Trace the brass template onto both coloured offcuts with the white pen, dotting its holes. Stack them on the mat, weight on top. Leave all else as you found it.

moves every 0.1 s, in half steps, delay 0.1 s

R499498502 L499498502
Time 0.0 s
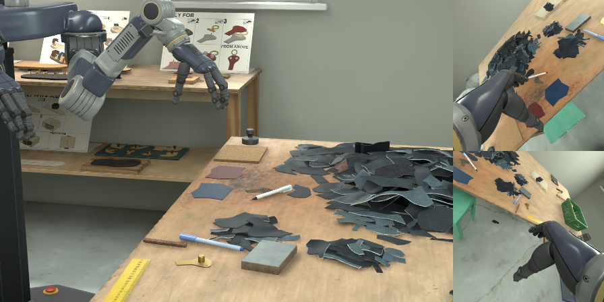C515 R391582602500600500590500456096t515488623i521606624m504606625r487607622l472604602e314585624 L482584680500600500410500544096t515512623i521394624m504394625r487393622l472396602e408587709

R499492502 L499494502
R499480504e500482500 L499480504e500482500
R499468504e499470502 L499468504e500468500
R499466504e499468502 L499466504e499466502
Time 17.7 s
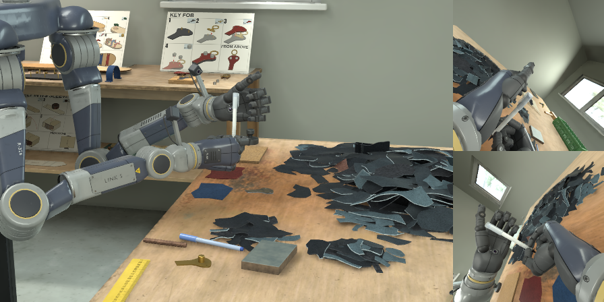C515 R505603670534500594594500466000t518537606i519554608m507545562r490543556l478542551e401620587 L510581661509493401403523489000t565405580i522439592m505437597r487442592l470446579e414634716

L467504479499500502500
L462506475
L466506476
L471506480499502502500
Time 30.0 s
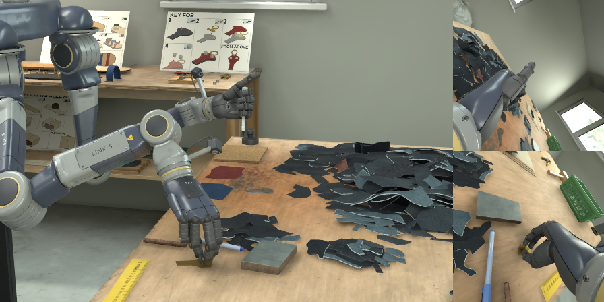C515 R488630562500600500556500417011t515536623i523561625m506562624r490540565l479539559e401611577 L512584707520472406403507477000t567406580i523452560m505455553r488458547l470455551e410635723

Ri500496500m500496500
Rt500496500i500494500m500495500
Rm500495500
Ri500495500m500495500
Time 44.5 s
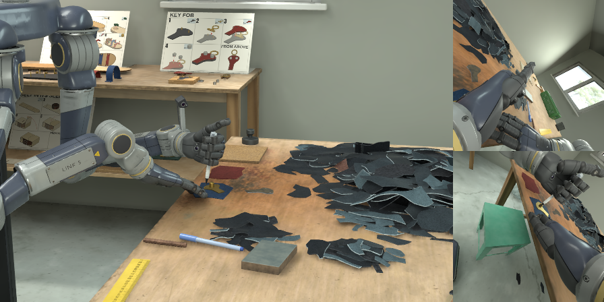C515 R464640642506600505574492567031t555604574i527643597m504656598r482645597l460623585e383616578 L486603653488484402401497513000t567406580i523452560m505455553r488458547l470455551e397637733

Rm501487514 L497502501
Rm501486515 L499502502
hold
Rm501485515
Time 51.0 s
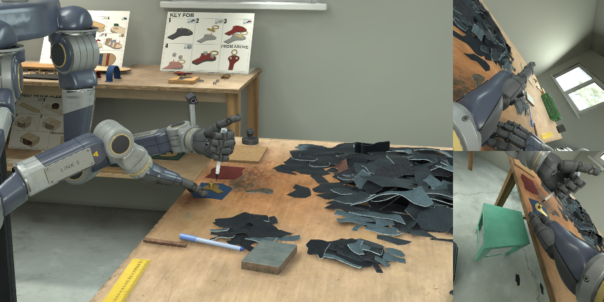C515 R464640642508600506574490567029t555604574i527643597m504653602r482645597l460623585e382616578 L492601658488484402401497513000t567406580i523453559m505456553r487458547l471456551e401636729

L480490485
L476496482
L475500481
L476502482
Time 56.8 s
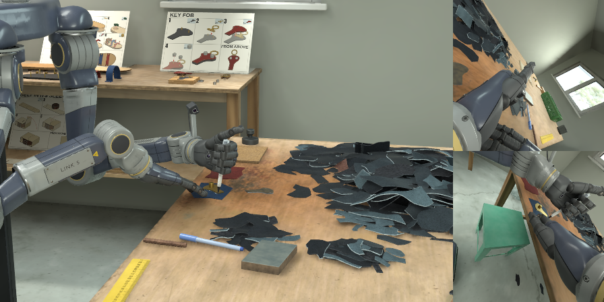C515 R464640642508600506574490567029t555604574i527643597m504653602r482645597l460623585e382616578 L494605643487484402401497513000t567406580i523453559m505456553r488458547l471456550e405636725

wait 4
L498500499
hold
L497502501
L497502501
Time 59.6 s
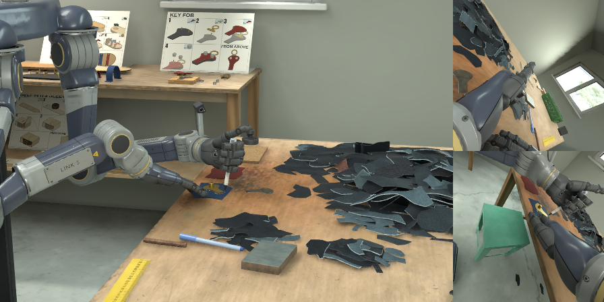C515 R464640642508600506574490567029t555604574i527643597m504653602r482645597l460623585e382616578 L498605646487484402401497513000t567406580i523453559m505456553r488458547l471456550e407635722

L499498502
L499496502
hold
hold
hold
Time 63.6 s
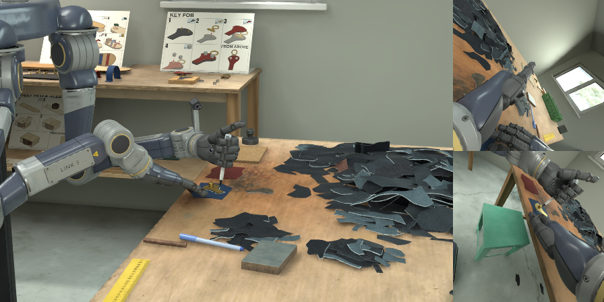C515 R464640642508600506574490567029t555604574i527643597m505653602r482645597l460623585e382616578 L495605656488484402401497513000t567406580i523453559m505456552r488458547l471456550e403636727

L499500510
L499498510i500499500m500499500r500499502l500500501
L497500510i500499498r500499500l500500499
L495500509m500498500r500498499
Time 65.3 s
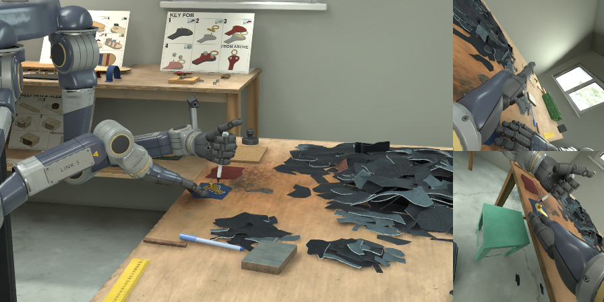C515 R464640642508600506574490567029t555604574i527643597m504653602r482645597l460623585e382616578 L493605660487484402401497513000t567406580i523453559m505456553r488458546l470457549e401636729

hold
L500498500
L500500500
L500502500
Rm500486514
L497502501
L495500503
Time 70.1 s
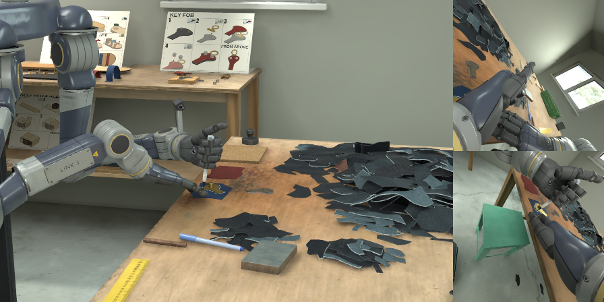C515 R464640642508600506574490567029t555604574i527643597m504653602r482645597l460623585e382616578 L485604651488484402401497513000t567406580i523453559m505456552r488458546l471457548e397636734

R499506502 L500496500
R504502506 L500492500
R508498509 L499488502
R508494509m500489511 L499486502
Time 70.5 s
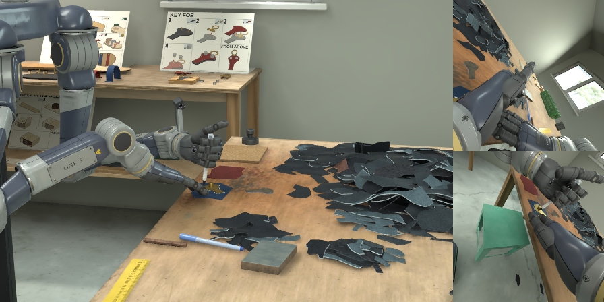C515 R465639643507600506574491567027t555604574i527643597m504649605r482645597l460623585e384616578 L485603651487484402401497513000t567406580i523453559m505456552r488458546l471457548e397636733

R504484506m500493507 L499482502
R503472503m500496504 L499478502
R501454503m500500501 L497476501
R501440504m500507494 L497478501
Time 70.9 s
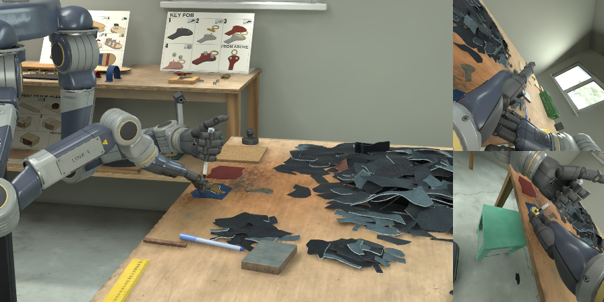C515 R466632644505600504574494567024t555604574i527643597m504642613r482645597l460623585e392612576 L485599651487484402401497513000t567406580i523453559m505456552r488458546l471457548e398636732

R499458504m500509492 L497484501
hold
Rm500505494
Rm500503496
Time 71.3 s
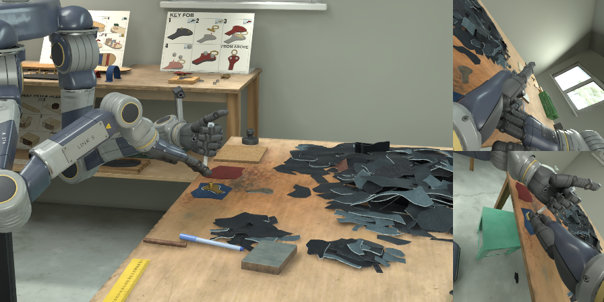C515 R466627644504600504574495567028t555604574i527643597m504651605r482645597l460623585e396610575 L485597651488484402401497513000t567406580i523453559m505456552r488458546l471457548e399636731

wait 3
R499500502
hold
hold
Rt501500500
Rt511492505i499496506m500498503r501498502
Rt523467521i499489512m501487512r501475518l501492507
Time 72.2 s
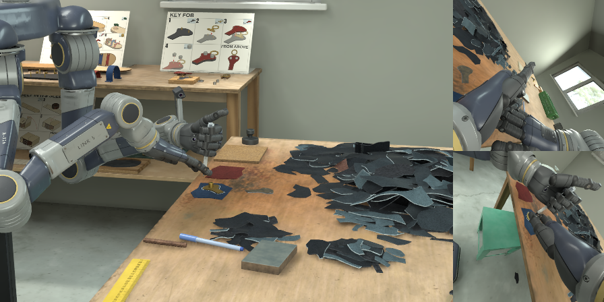C515 R466627645504600504574495567029t555604574i527643597m504653602r482645597l460623585e396610575 L485597651487484402401497513000t567406580i523453559m505456552r488458546l471457548e399636731

Rt514437539i498474522m502472519r504430520l506458519
Rt481414545i498472520m502460519r507403486l515424501
Rt442412531m501469512r507422453l517428472
Rt445442514i499485508m500480505r505463450l507456461
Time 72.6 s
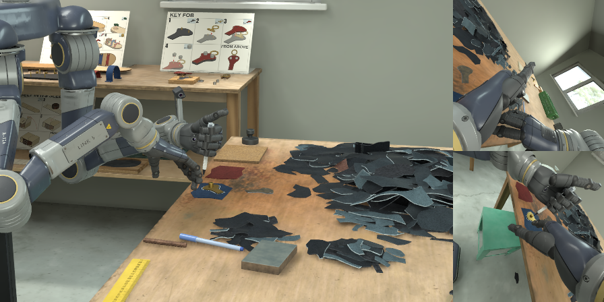C515 R466627645504600504574495567070t564534618i525617619m506620623r487558607l473564600e396610575 L485597651487484402401497513000t567406580i523453559m505456552r488458546l471457548e399636731

Rt465468499l505488471
Rt488488497m500496500r500500492l504499491
Rt495502500i499494502m500494500l502501494 L500498506
Rt497514501i500488501m500487500 L507496523500496500500
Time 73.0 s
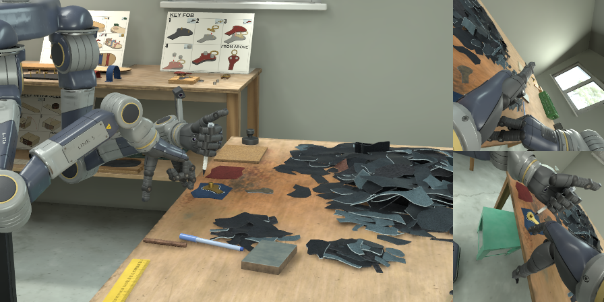C515 R466627645504600504574495567096t518490624i524605624m506607625r490540567l477538563e396610575 L485597651487484402401497513000t567406580i523453559m505456552r488458546l471457548e399636731

R501498504500502500500t498516501i500488500l501501497 L515494545499492497500
R509492511500506500500t499512500m500488500 L524490569497488497500
R522486518500510500500t500510499i500491499m500488500 L531486586497486497500
R537478527497514501500t500512500i500488500m500488500e566476505 L537486594497484497500
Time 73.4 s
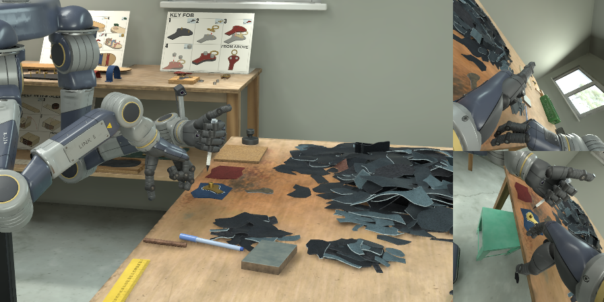C515 R467626646504600504575495566074t515504625i524592625m506594625r490541566l479539560e398610575 L488596660493483402400498508000t567406580i523453559m505456552r488458546l471457548e397636732

R547472536497518503500t500514500i500487500m500488500e585468511 L539486599497484497500
R556468541499524504500t500512500i500488500m500488500e593466524 L539486601497484497500
R559466545499526502500t500509500i500488500m500488500e592464534 L539484601497482497500
R555466543497524501500t500500499i500498500m500498500r500500499 L539484601497482497500
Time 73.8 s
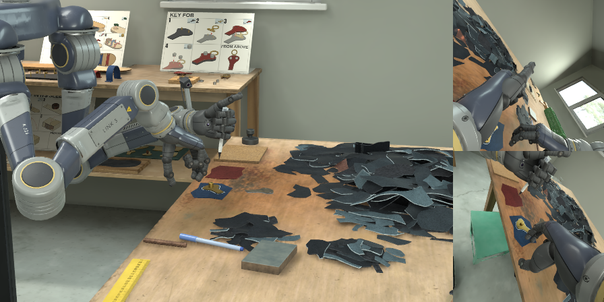C515 R477621653502600502584497555045t515518624i524578625m506579625r490541566l479539560e415604579 L497593681504482402400500495000t567406580i523453559m505456552r488458546l471457548e397637731

R548470539497520501500t500507499i500496500m500497499r500500498l500500498 L537484598496482494500
R540476532500516500500t500499500i499500500m500499500r500499500l500499500 L537486598496482494500
R532480525500514500500t500505499i500495499m500495499r500500499l500500499 L539486599497482497500
R524484518500512500500t500500501i500498500m500498500r500500501l500500501 L537484598497484497500
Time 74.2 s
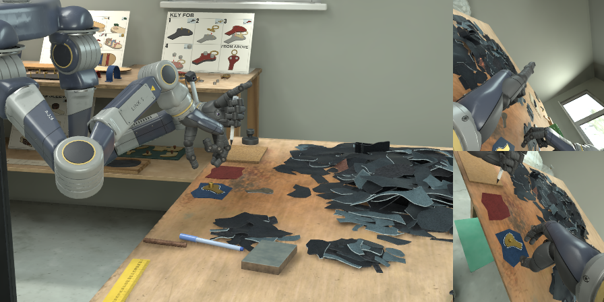C515 R489614662501600501592499540034t515524624i523572625m506572625r490540565l479539559e432595589 L507589706519478404402503480000t567406580i523453559m505456552r488458546l471457548e406636726

R517488514500508500500t500504500i500498500 L537484598497484497500e566488477
R508494507t501509499i500496500m500497499r500500498l500500498 L538486597497482497500e569484483
Rt500502500i500499500m500499500r500500501l501500500 L535486592497482497500
Rt500497500i500501500r500500501 L531488584497484497500
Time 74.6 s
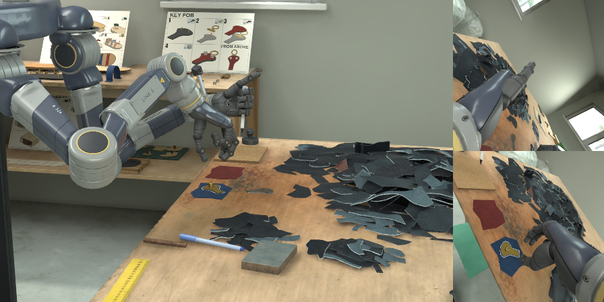C515 R492612665500600500594500535028t515527624i523569625m506570625r490540566l478539559e435593591 L515587725529476407405505469000t567406580i523453559m505456552r488458546l471457548e417634723

L528488574499486497500
Rl500500501 L524490561499490497500
L519492550499492497500
L513492536499492497500
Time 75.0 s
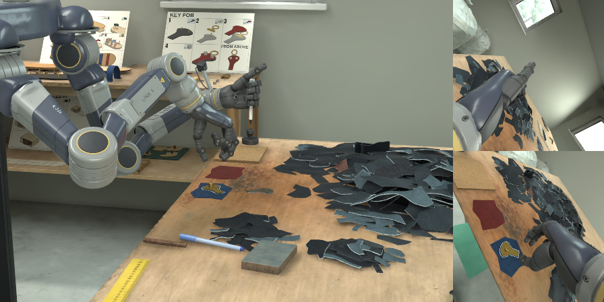C515 R492612665500600500594500535030t515524624i523570625m506569625r490540566l479539560e435594591 L522584743538473411409507459000t567406580i523453559m505456552r488458546l471457548e431630725

L508494526498494499500
L502496513
L499498504500498500500
hold
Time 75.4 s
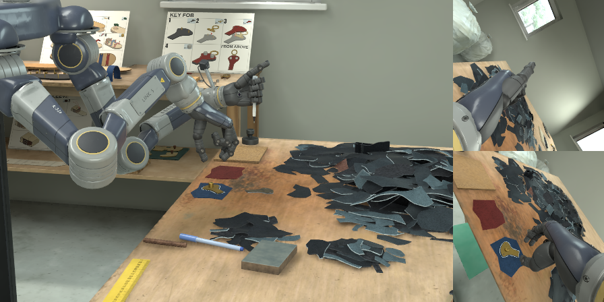C515 R492612665500600500594500535031t515524624i523570625m506569625r490540566l479539560e435594591 L524583749540472413410507456000t567406580i523453559m505456552r488458546l471457548e433629726

hold
hold
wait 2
R497498497
hold
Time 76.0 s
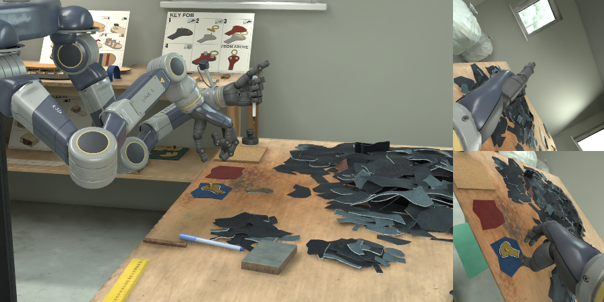C515 R492612664500600500594500535031t515524624i523570625m506569625r490540566l479539560e435594591 L524583748541473413411507456000t567406580i523453559m505456552r488458546l471457548e433629726

hold
hold
R495514509500494500500t500504500i500496500m500496500
R491530520500488500500
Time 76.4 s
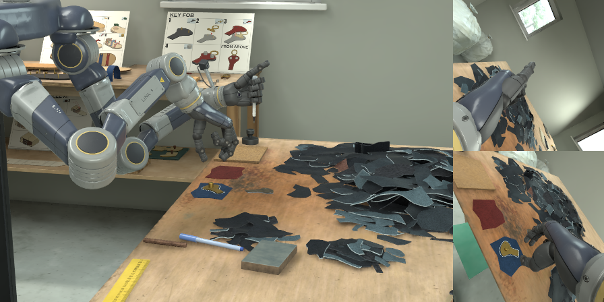C515 R492613665500600500593500537029t515525624i523570625m506569625r490540566l479539560e434594591 L524583748541473413411507456000t567406580i523453559m505456552r488458546l471457548e433629726

R489540526500486500500t500501500i500499500m500499500
R489544526500484500500t500504500i500499500m500499500r500500499l500500499e492518504
R491546520500488500500t500500501i500499500l501500500
R494546511500492500500t500505499i500497499m500497499l500500499
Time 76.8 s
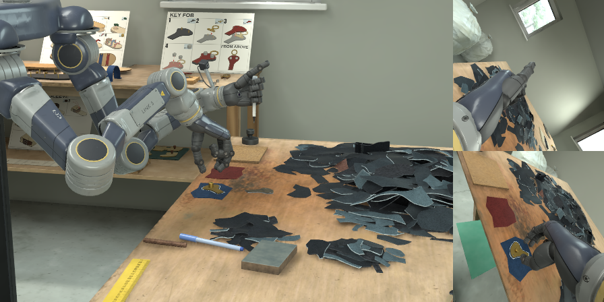C515 R490622670500600500589500546024t515528624i523567625m506567625r490540566l479539559e433597592 L524583748541473413411507456000t567406580i523453559m505456552r488458546l471457548e433629726

R496540505t500499500i500499500m500499500l500500501
R497530501
R498514499
hold
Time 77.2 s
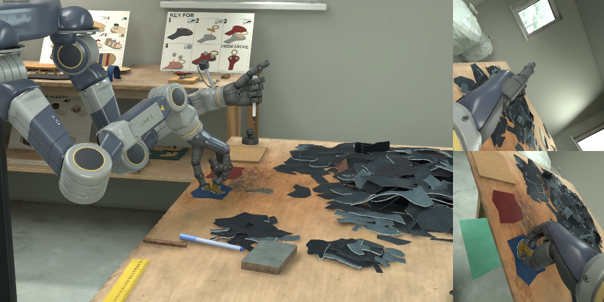C515 R490630671500600500588500548022t515528624i524566625m506565625r490540566l479539560e430602592 L524583748541473413411507456000t567406580i523453559m505456552r488458546l471457548e433629726

hold
Rl500500499
hold
Rt500504500i500496500m500496500
Rr500500501
Ri500496500
Rt500503500i500496500m500496500
Rt500503500i500496500m500496500
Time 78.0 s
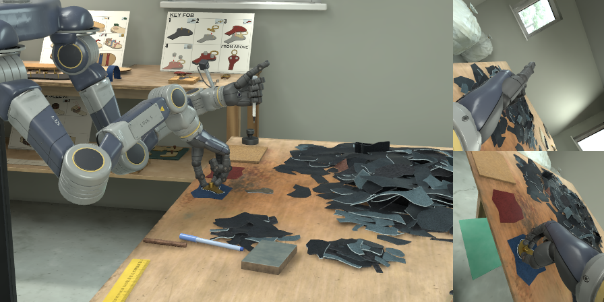C515 R490630671500600500588500548015t515531624i524562625m506562625r490540566l478539559e430602592 L524583748541473413411507456000t567406580i523453559m505456552r488458546l471457548e433629726

Rt500503500i500496500m500496500
Rt500503500i500495500m500496500
Rt499503500i500495500m500496500
Rt499504500i500495500m500496500
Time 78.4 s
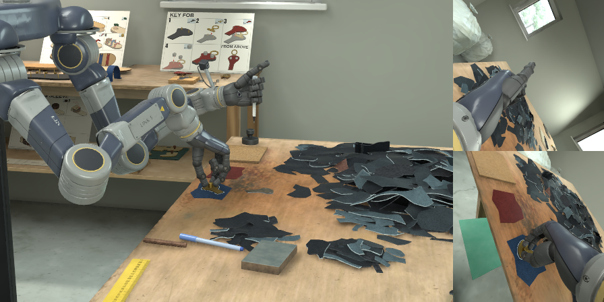C515 R490630671500600500588500548007t516535624i524557625m506557625r490540566l478539559e430602592 L524583748541473413411507456000t567406580i523453559m505456552r488458546l471457548e433629726

Rt499500500i500499500m501500500
Rt501507498i499497499m500498499r500500499
Rt502513495i498495497m500495497r500500497l501500497
Rt502517494i498492497m499493496
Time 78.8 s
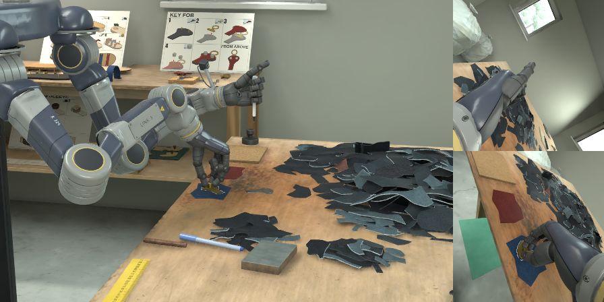C515 R490629671500600500588500548006t515535625i524555626m506556625r490540566l478539559e430602592 L524583748541473413411507456000t567406580i523453559m505456552r488458546l471457548e433629726

Rm499493496r500500497
R498490499i499491497m499492497r500500497l501501498
R498472499m500492497r500500497l501501498
R501450504r500500497l500500498
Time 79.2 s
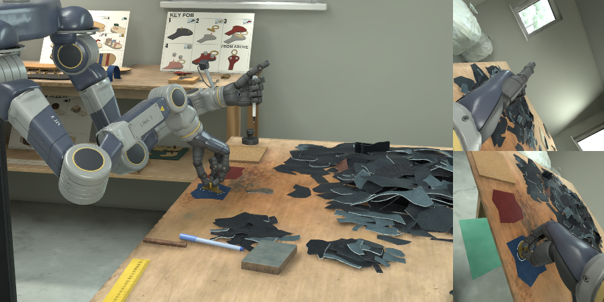C515 R490628671500600500588500548002t515538624i524554625m505555625r490540562l479540556e431601592 L524583748541473413411507456000t567406580i523453559m505456552r488458546l471457548e433629726

R504432512500502500500r500500497l500500498e535458509 L498498499
R516436535500506500500e548452528
R531460567500512500500r500501497l500501498e558458561
R537482586500514500500e555468577
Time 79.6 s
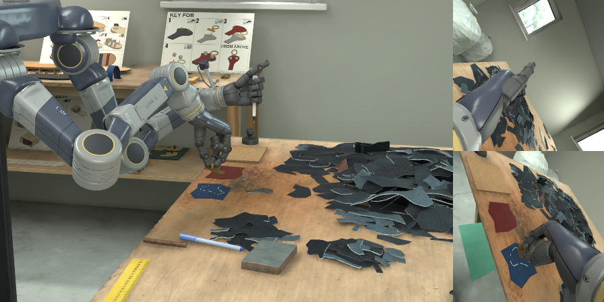C515 R491617674500600500589500546002t516537624i525554625m506555625r491540559l479540554e438594596 L524583748541473413411507456000t567406580i523453559m505456552r488458546l471457548e433629726

R536494583501512498500e544474578
R532496569501510498500m499492496r499501499l500501499
R526498555501510498500
R519498544501508498500
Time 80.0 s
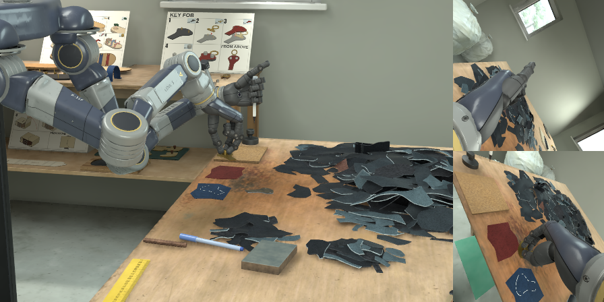C515 R500615694500600500593500537002t516537624i525554625m506555625r490541557l478541552e448587615 L524583749541473413411507456000t567406580i523453559m505456552r488458546l471457548e433629726

R513498532501506498500t501515494m500493496r500501499l500501499
R506498519
R502498507
hold
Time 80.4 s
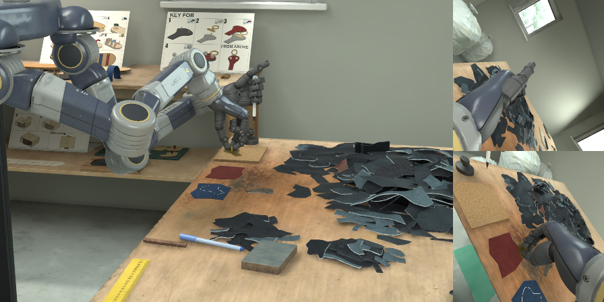C515 R503615700500600500594500534002t516538624i525554625m506555625r490542556l478542551e450586620 L524583749541473413411507456000t567406580i523453559m505456552r488458546l471457548e433629726

hold
hold
hold
R494512511500502500500
R490526524
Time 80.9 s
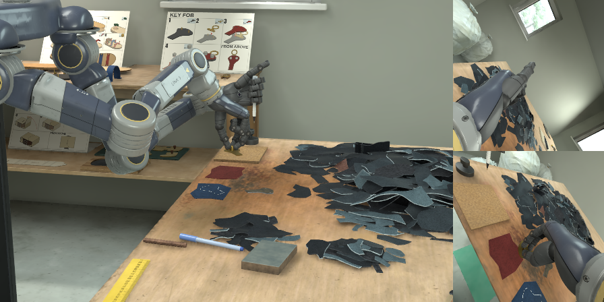C515 R503614700500600500594500534002t515538623i525554625m506555625r490542556l478542551e450586620 L524583749541473413411507456000t567406580i523453559m505456552r488458546l471457548e433629726

R486536535500502500500
R488542538500504500500
R490542530e498510525
R492540518
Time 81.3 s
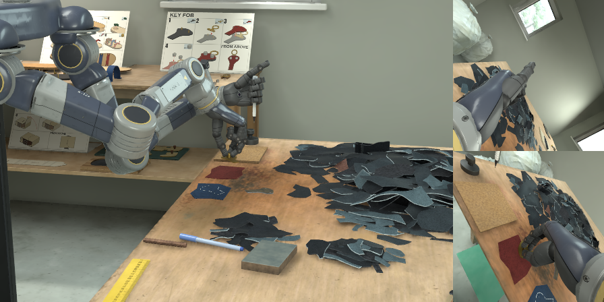C515 R501622707500600500595500532002t515538623i525554625m506555625r490542556l478542551e449589626 L524583749541473413411507456000t567406580i523453559m505456552r488458546l471457548e433629726

R496530507
R497520503i497493497r500501500
R496510499t501509497i498498498m500497498r500500502l500499501
Rt500497500i500506500m500506500r500498506l501498505
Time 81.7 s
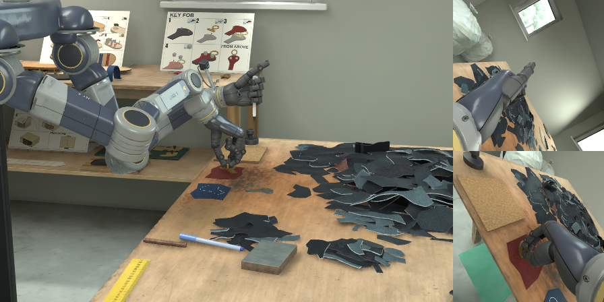C515 R500630710500600500595500531002t515538623i524554625m506555625r490543556l478542551e448591628 L524583748541473413411507456000t567406580i523453559m505456552r488458546l471457548e433629726

Rt500490501i501512500m500511500r500498505l501497506
Rt500488501i501512501m500511501r500498507l501498506
Ri500509501m500508501l500499504
Ri499503500r500500504l500499502
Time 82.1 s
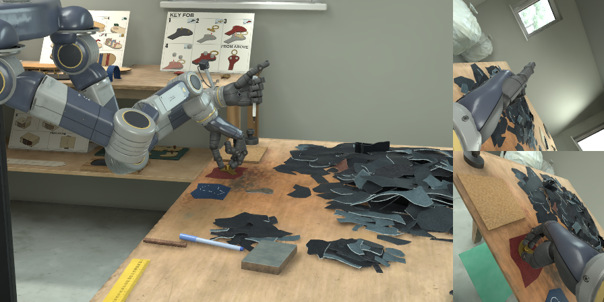C515 R500630710500600500595500531019t515530624i525564625m506565625r490540562l479539557e448592628 L524583749541473413411507456000t567406580i523453559m505456552r488458546l471457548e433629726

Rt500499500m500501500l500500502
R498494499
R498482499
R499466497
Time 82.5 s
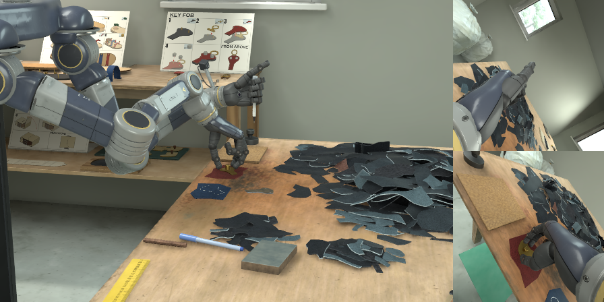C515 R500629710500600500595500531026t515526624i524567625m506568625r490540566l479539559e448591628 L524583749541473413411507456000t567406580i523453559m505456552r488458546l471457548e433629726

R501450490
R504442480
R507446473e509472484
R506456470
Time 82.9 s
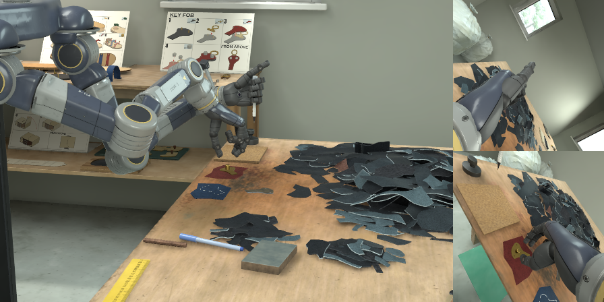C515 R501620708500600500595500531026t515526624i524567625m506568625r490540566l479539560e449588627 L524583749541473413411507456000t567406580i523453559m505456552r488458546l471457548e433629726

R504468476
R504476482
hold
R499496497
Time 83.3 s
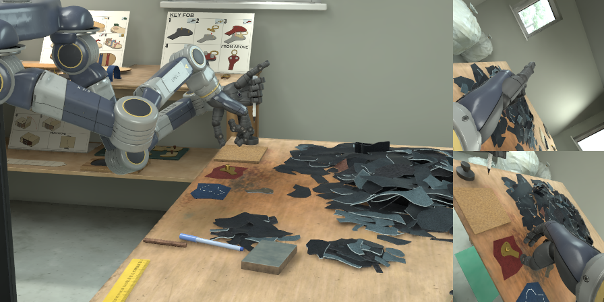C515 R502612703500600500595500531026t515526624i524567625m506568625r490540566l479539560e451584623 L524583748541473413411507456000t567406580i523453559m505456552r488458546l471457548e433629726

hold
hold
hold
L490500484502506501500
L483502467501510503500
